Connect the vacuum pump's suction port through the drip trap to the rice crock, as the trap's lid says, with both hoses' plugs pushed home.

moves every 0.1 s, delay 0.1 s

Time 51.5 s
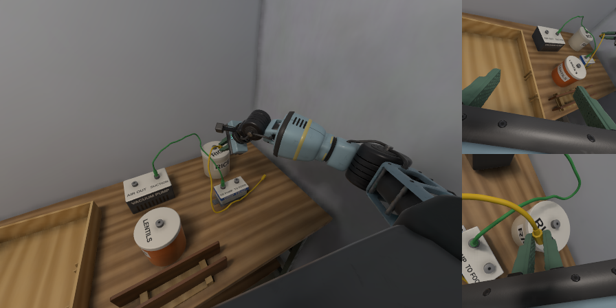C539 R492609398446571546488439579013e584575328 L377587257518551584596470498110e401606160 E480539

R490499503484515520500e497508498
R491500504483515520500
R492501506482515520500
R493503508482513519500
R494503510484512517500
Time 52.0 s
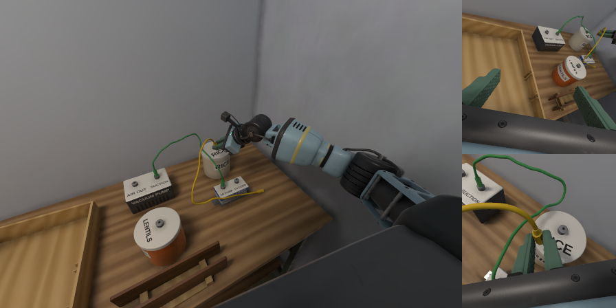C539 R487609400432560543535475590013e581582326 L377587257518551584596470498110e401606160 E480539

R498506513487509513500
R500507515491506509500
R501506514496503505500
R502504510499501502500
R502502505
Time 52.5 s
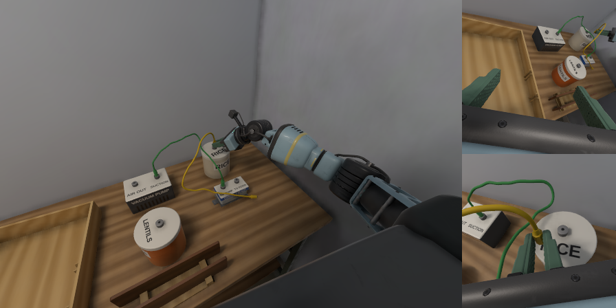C539 R486612407427554541548499588013e577585326 L377587257518551584596470498110e401606160 E480539

hold
hold
R500500500
R500501504
R498502509
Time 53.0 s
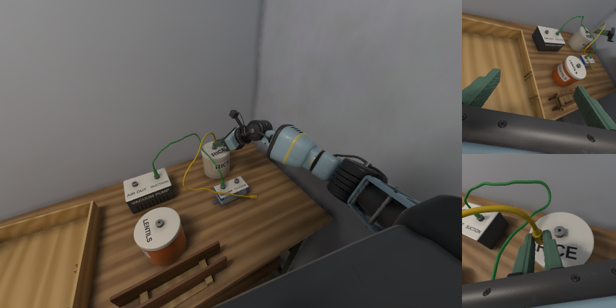C539 R486613409427554541548499588013e576585326 L377587257518551584596470498110e401606160 E480539

R497503514
R496504520
R495505522
R496505520
R498505513500501501500
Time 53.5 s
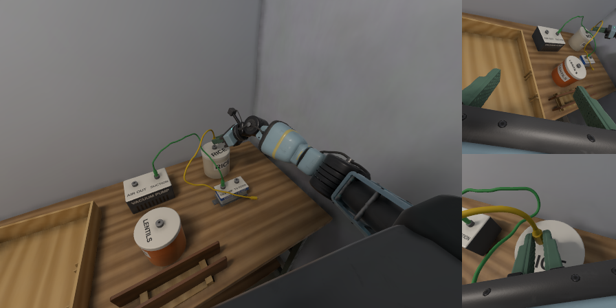C539 R484615417426554540548500588013e566583328 L377587257518551584596470498110e401606160 E480539

R499503506
R500503501500500500500
R500501500
hold
R500500500
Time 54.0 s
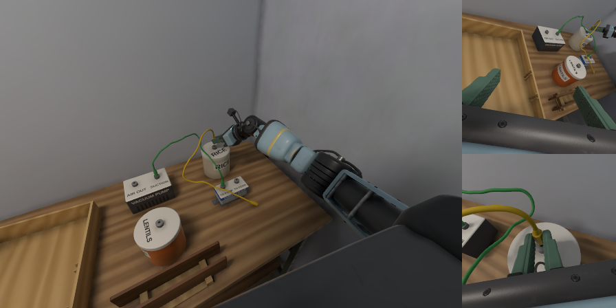C539 R484617420426554541548500588013e560582329 L377587257518551584596470498110e401606160 E480539

hold
hold
hold
hold
hold
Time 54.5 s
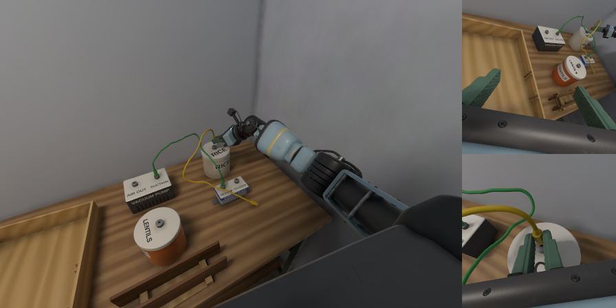C539 R484617420426554541548500588013e560582329 L377587257518551584596470498110e401606160 E480539

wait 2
R500501499500500501500
R500502499
R500504499500500501500
R500505500
R500506500
R500505499499500499500
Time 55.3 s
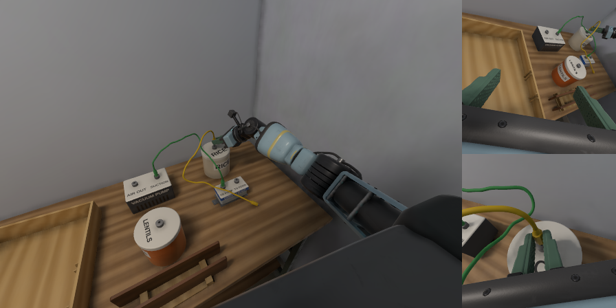C539 R484618419425553541548500588013e560583328 L377587257518551584596470498110e401606160 E480539

R501506499
R502507499499500499500
R502509499499500498500
R502510499
R503512498498500497500
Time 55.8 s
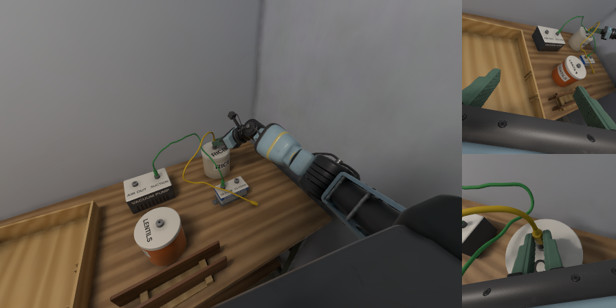C539 R484620420426553541548500587013e559584328 L377587258518551584596470498110e401606161 E480539

R503514498497500497500
R503516498
R504518498497499496500
R504520498496499495500
R504522497
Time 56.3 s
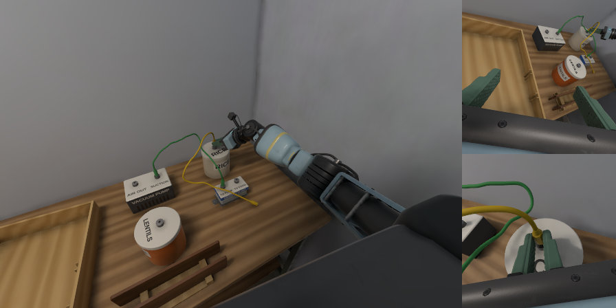C539 R484621420426553541548500588013e558584329 L377587258518551584595470498110e401606161 E480539

R504522497496500495500
R505523497
R505525497496500494500
R505528496495500494500
R506530496
